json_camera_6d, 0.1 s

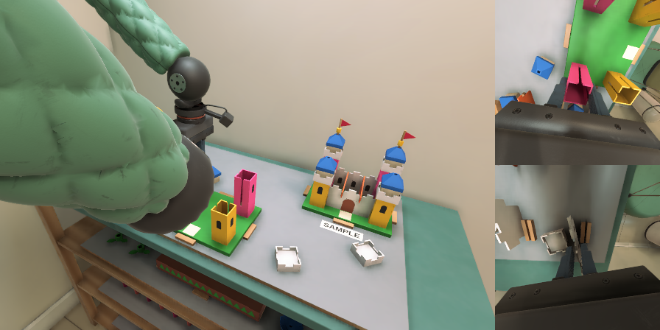R -439 -6 715, -4 86 51, -19 49 -85, 15. L -133 0 639, -5 86 51, -45 43 -78, 38. Base. Camera 441, 5 -86 -51
{"right": {"position": [-0.439, -0.006, 0.715], "rotation": [0.981, 0.134, -0.141, -0.190, 0.490, -0.851], "gripper": 0.015}, "left": {"position": [-0.133, 0.000, 0.639], "rotation": [0.893, 0.269, -0.361, -0.447, 0.433, -0.783], "gripper": 0.038}, "base": [0.000, 0.000, 0.000]}

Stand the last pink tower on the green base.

{"right": {"position": [-0.438, -0.006, 0.714], "rotation": [0.981, 0.134, -0.141, -0.190, 0.490, -0.851], "gripper": 0.015}, "left": {"position": [-0.132, 0.002, 0.639], "rotation": [0.893, 0.271, -0.360, -0.447, 0.436, -0.781], "gripper": 0.037}, "base": [0.000, 0.000, 0.000]}
